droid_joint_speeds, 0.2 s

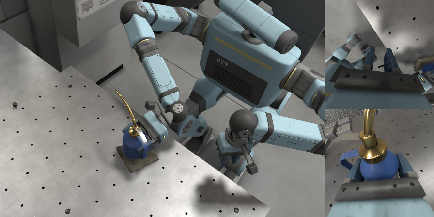R joints 118 10 -118 90 -138 78 107, 744 -43 953, 93 -25 -26, -26 -97 0, 77. L joints 116 39 -97 92 111 -99 -78, 603 223 975, 0 0 -100, 74 -67 0, 26. Torso joints 17. Camera 1237 358 1864, -55 -35 -76, -63 77 10

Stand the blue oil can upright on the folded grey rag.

[-0.02, 0.00, -0.01, 0.03, -0.03, 0.02, 0.04, 0.29, 0.00, 0.00, 0.00, 0.00, 0.00, 0.00, 0.00, 0.73, 0.000]
